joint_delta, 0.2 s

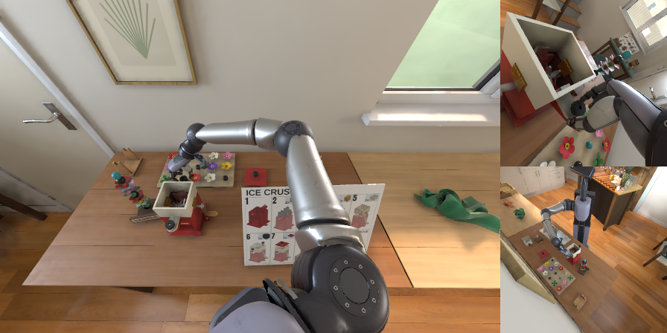R joints 99 37 67 78 -51 -46 -49, 567 -59 163, 0 0 -100, 30 95 0, 23, tips 12 15 105, 12 64 106, 5 36 61, -8 34 55. Torso joints 816. Base. Head -35 50. Camera 115 -46 685, 53 -37 -77, -57 -82 0

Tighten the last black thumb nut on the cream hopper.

R513510483524487526541501t500500500i500500500m500500501r500500500 B500500500
